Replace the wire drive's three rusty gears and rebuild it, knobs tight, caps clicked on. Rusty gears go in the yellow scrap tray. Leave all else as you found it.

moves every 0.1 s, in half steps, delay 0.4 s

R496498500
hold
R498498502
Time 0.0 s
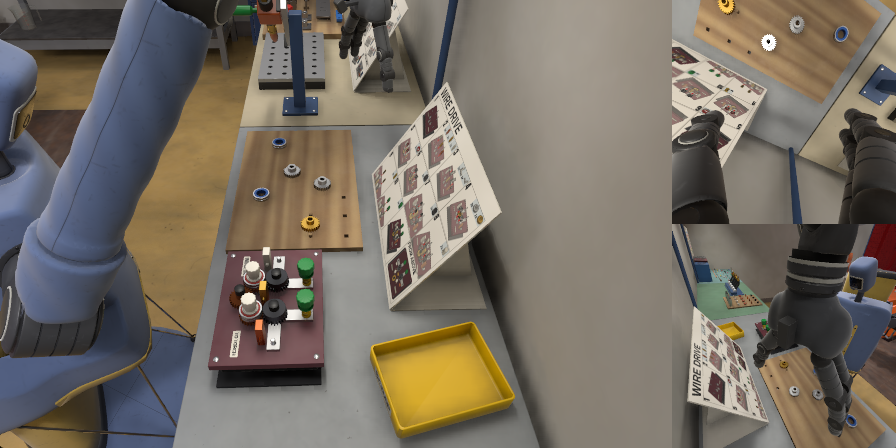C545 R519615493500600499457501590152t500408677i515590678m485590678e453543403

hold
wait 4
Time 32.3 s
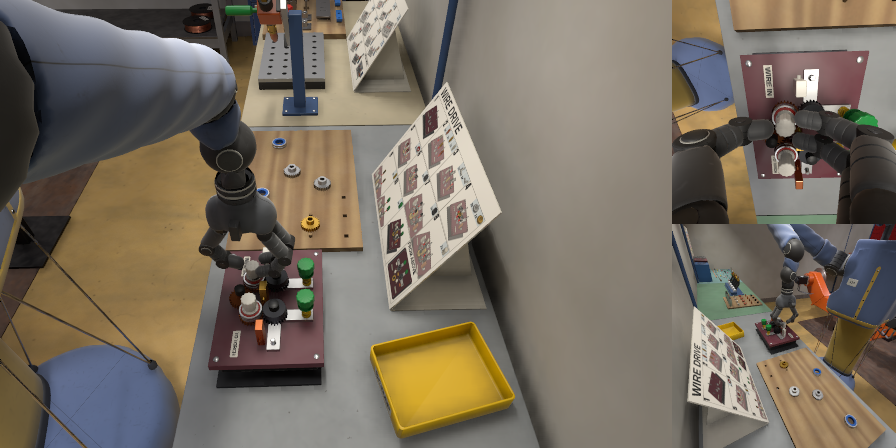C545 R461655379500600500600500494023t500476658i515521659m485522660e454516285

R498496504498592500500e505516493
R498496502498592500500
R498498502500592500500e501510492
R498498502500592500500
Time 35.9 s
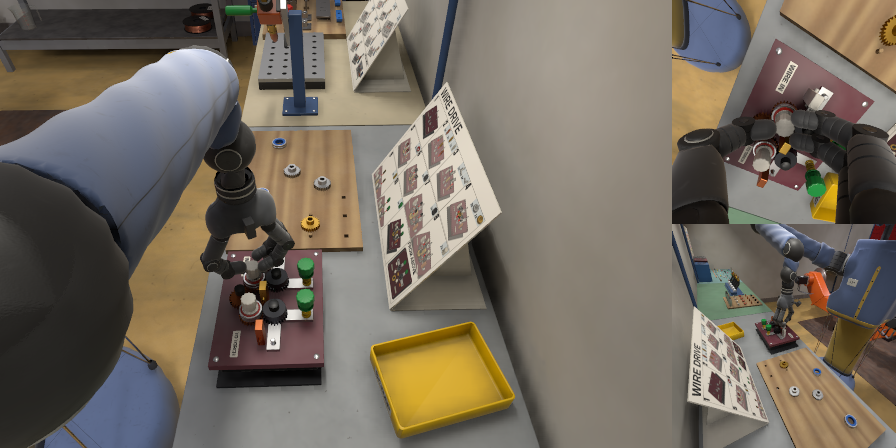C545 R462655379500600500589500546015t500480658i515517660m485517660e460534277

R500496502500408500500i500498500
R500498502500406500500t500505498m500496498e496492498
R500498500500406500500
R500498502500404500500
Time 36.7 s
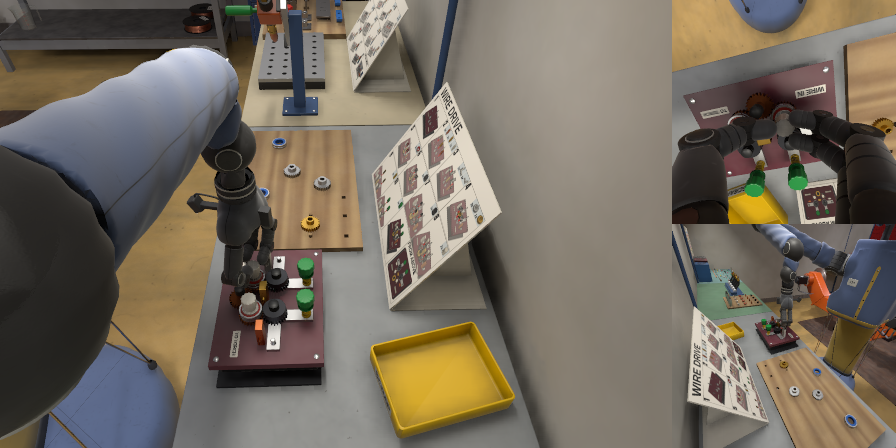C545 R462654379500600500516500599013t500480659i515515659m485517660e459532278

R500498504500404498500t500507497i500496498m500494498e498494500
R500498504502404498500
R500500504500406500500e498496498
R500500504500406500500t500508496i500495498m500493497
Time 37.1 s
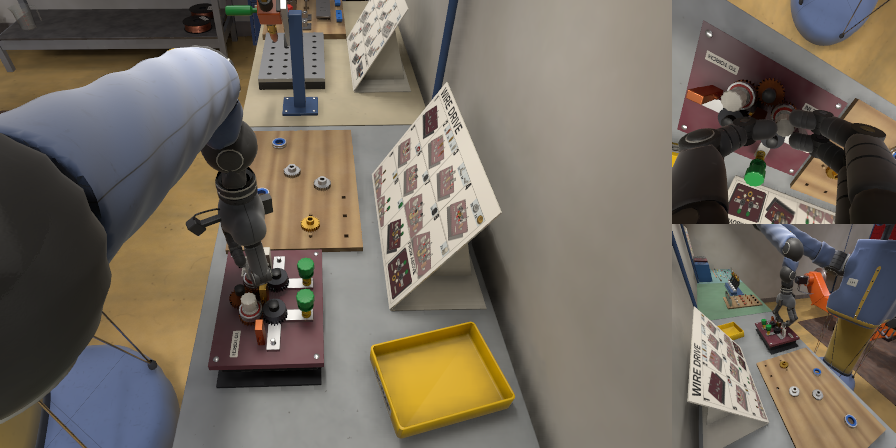C545 R462654379500600500448500586013t500481659i515515659m485517660e459530278

R499500506500406500500e498492502
R499500506500406500500t500509495i500494497m500492496
R499500506500406500500e498492502
R499500506500404500500
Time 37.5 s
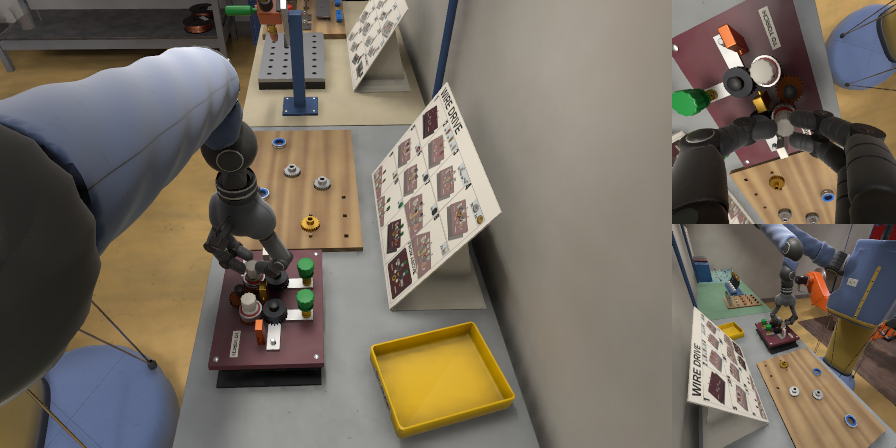C545 R462654379500600500405500531013t500481659i515515660m485517660e458529279

R496500504500404498500t500510495i500492496m500491495e498494502
R496500504502406498500
R496500504502406500500e496492500
R496500504500406500500
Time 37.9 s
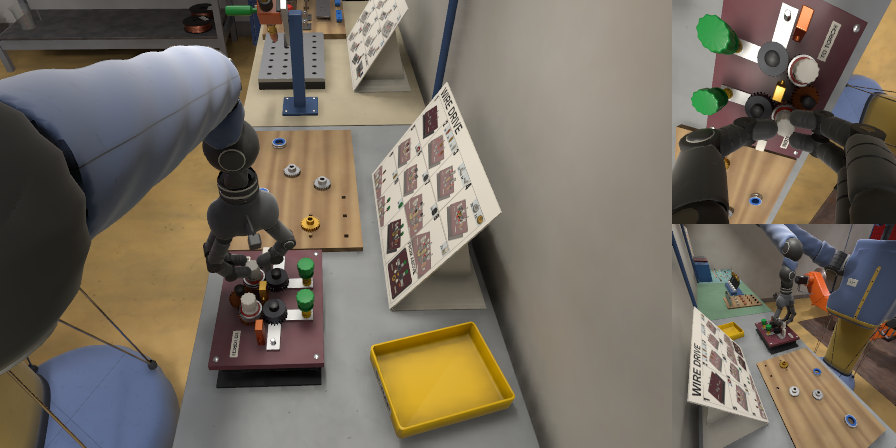C545 R462654379499600500408499461013t500481658i515515660m485517660e457526280

R494500505500404500500
R494500503500404500500e498496498
R494500503502406500500
R494500503502406500500e496492500
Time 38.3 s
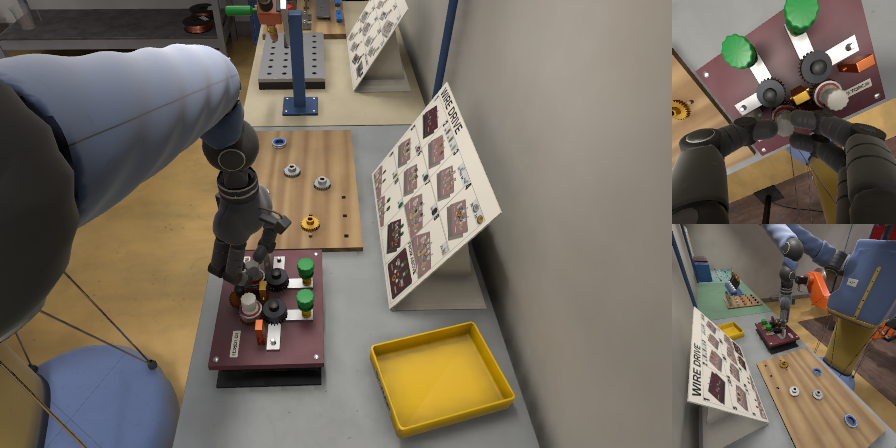C545 R462654379500600500456500410013t500481658i515515659m485517660e457524281

R494500501500404500500
R494500501500404500500
R496500500500406500500e498496498
R496500500500406500500t500507497i500494498m500493497
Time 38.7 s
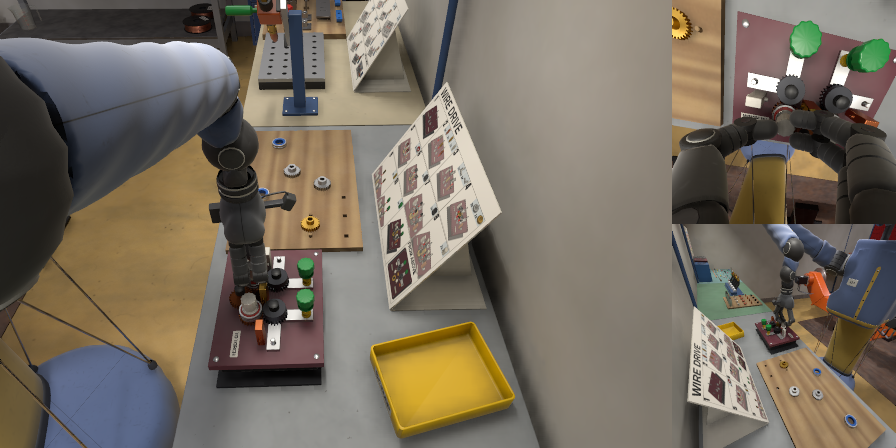C545 R462654380500600500525500403013t500481658i515516659m485518660e456522282

R496500500500406500500t500502499i500499499m500498499e496492500
R496500500502410500500t500499500i500501500m500501500
R496500500500442500500t500497500i500503500m500503500
R498500500500478500500t500496500i500504500m500504500
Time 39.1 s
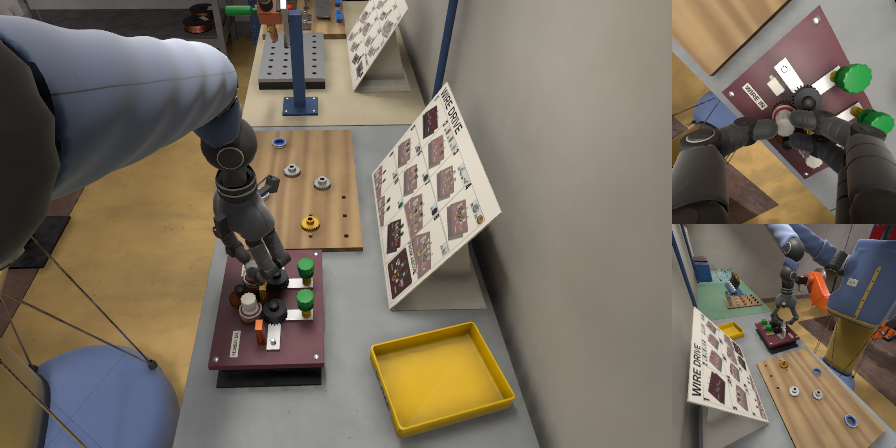C545 R462654380500600500583500444013t500481659i515515659m485518660e455519283

Rt500496500i500504500
Ri500504500
hold
hold
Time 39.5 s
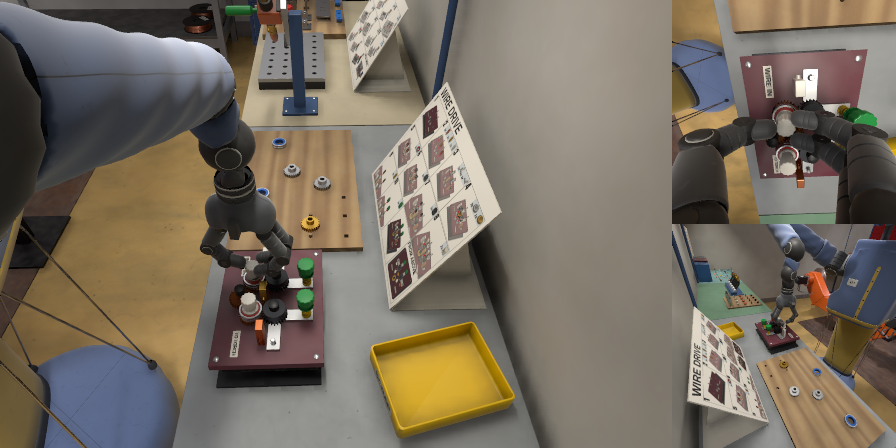C545 R461654380500600500600500493017t500479658i515517659m485519660e455517284

R498498500500540500500e502504496
R498498502500580500500
R498496502500592500500
R498498502500592500500e503514494
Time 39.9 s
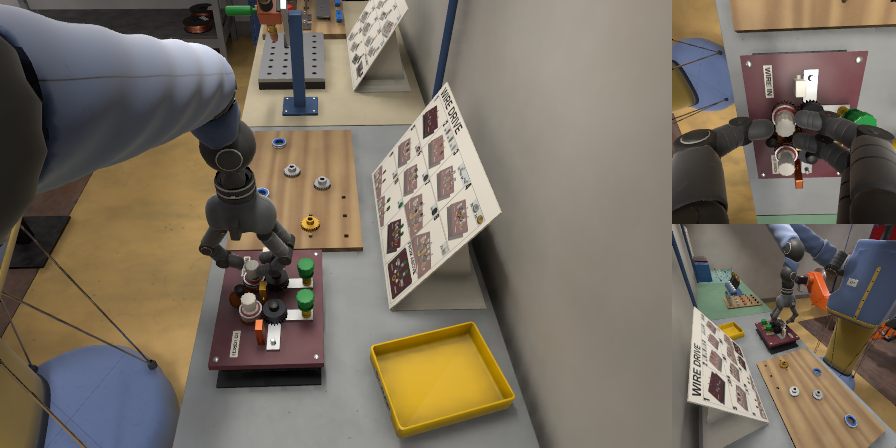C545 R461655379500600500600500493023t500476658i515522660m485522660e455517284

R498498502500592500500
R498498502498592500500
R498498502498592500500e505514493
R498496502500592500500
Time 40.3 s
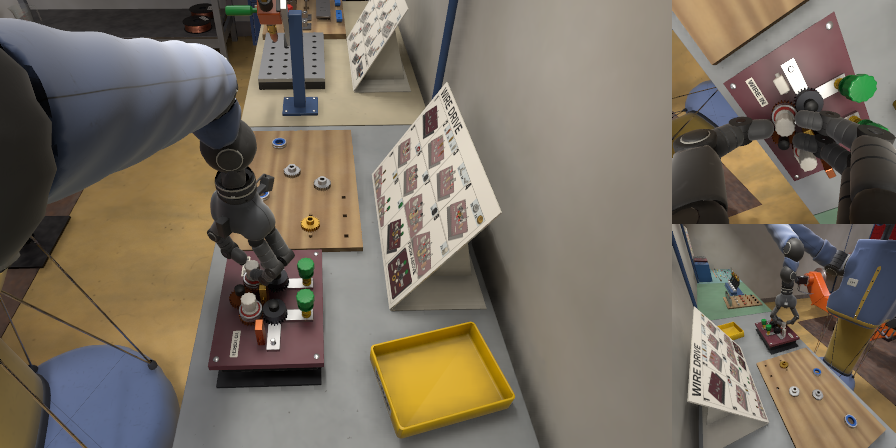C545 R462654379500600500581500441023t500476658i515522660m485522660e455519283

R498496502500594500500e501512490
R498498500500592500500
R498498502500592500500
R498498502498592500500e505514493
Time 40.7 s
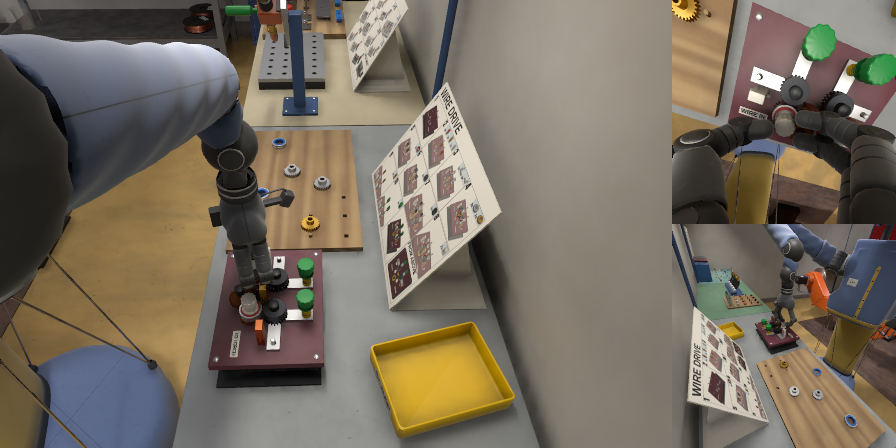C545 R462655380500600500522500402023t500476658i515522660m485522660e456521282

R498498500498592500500
R498498500498592500500e503512494
R498498500500592500500
R498496502500594498500e501512492
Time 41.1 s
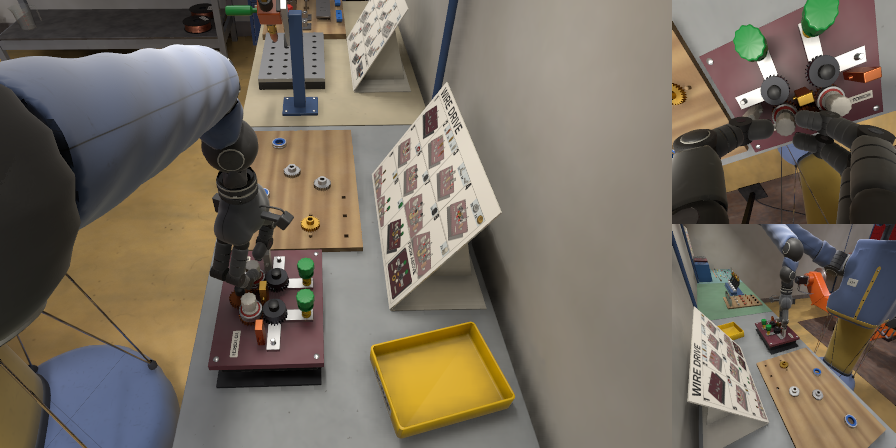C545 R462654380499600501453500412023t500476658i515522660m485522660e457524280

R498498500498594498500
R498498500498592500500e503512494
R498498500500592500500
R496496500500592500500e501512492
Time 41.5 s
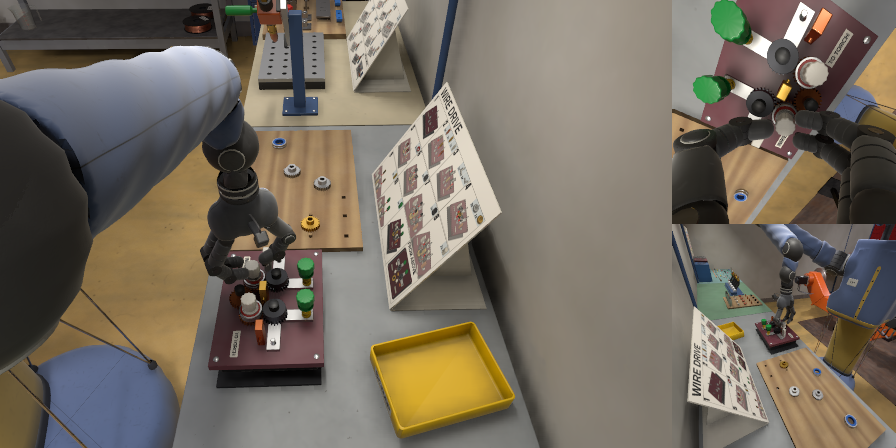C545 R462654379500600501407500464023t500476658i515522660m485522660e457526280

R496498500500592500500t500506500i500496500m500496500
R498496502500592500500m500495500e501512494
R498498502500588500500t500505500i500496500m500495500
R496498500500558500500t500499500i500496501m500495500
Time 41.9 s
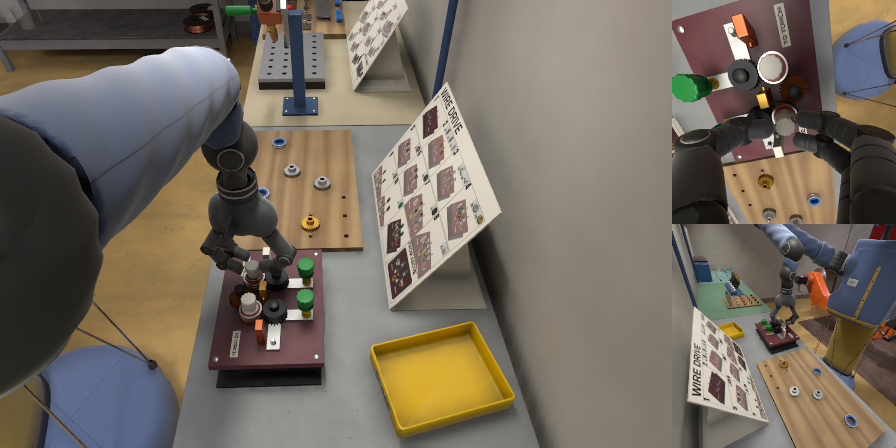C545 R462655379500600500406500534023t500476658i515522660m485522660e458528279

Rt500500499i500500501m500500499
Rt500502498i500499499m500499499
Rt500503498i500499498
Rt500504499i500498499m500498500
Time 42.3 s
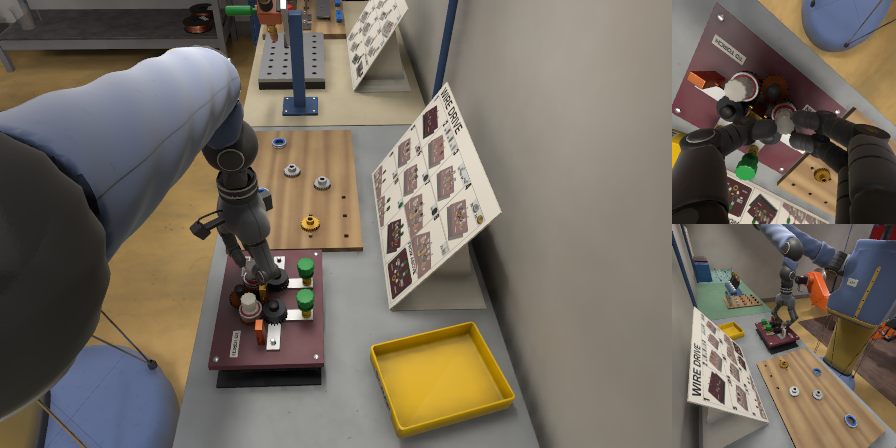C545 R462654379500600500447500585015t500480659i515518660m485517660e458530278

R496498502500496500500
R496498502500464500500m500498499e498494502
R496498502500428500500t500504498i500498499m500497499
R496498502500412498500t500505498i500497499
R498498502500408498500m500496498e498494502
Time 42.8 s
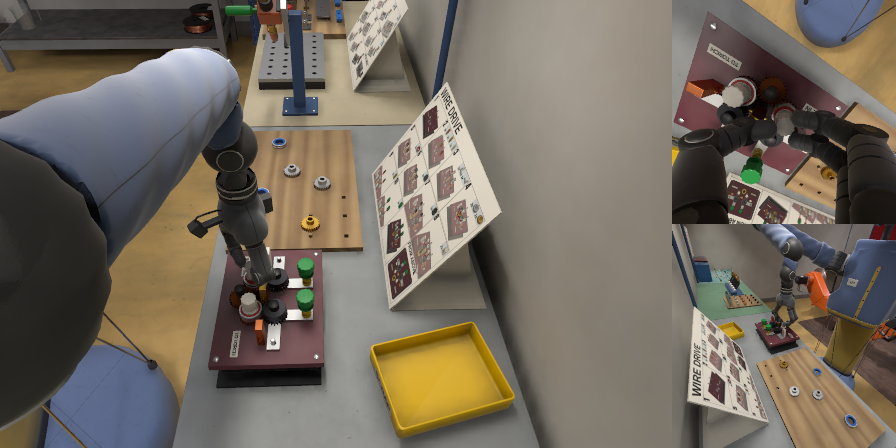C545 R462654379500600500450500587014t500480658i515517659m485516660e458531278

R498498502500406500500t500506497i500496498
R496498502500406500500e496492502
R496498502500408500500t500507497i500495498m500495498
R496498502500408500500
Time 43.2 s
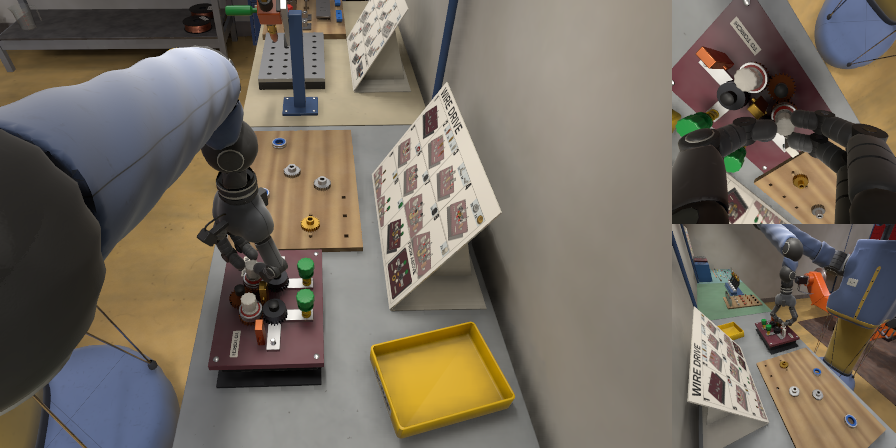C545 R462654379500600501418500557013t500480658i515517660m485516660e458529278

R496498502500408500500t500508496i500494497m500494497e498494500
R496498502500408498500
R496498502500408498500e498492500
R496498502500408500500t500509496i500493497m500493496
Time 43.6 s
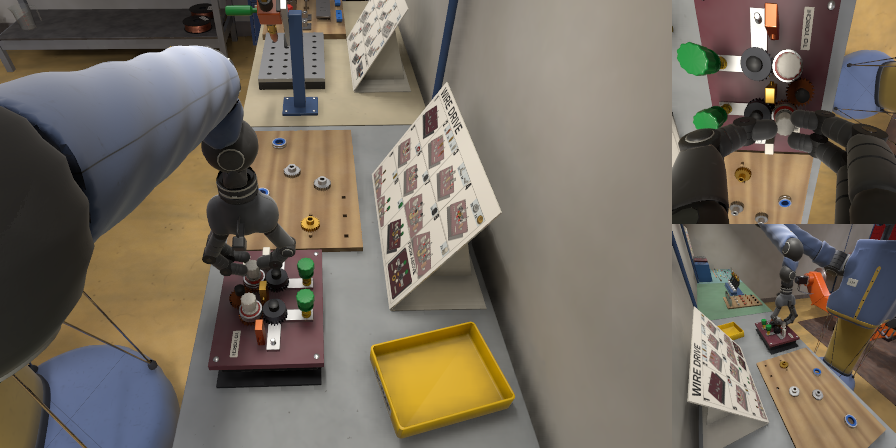C545 R462654379500600500401500489013t500481658i515517660m485516660e457527279

R498498502500408500500e498494500
R498498502502408500500t500510495i500492496m500492496
R496498502502408500500e496494498
R498498500500410500500t500510494i500491495m500491495
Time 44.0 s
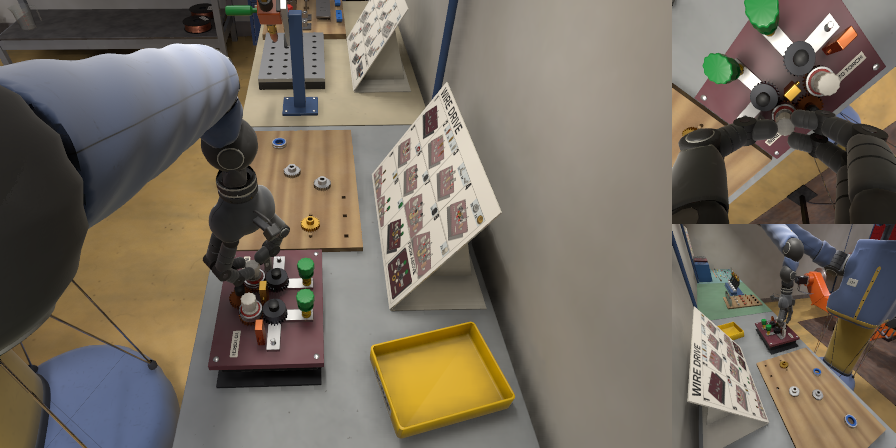C545 R462654380500600500432500427013t500481658i515517660m485516660e457524281

R498498500500408500500
R498498502502408500500e494490499
R498498502502408500500
R498498502500408498500
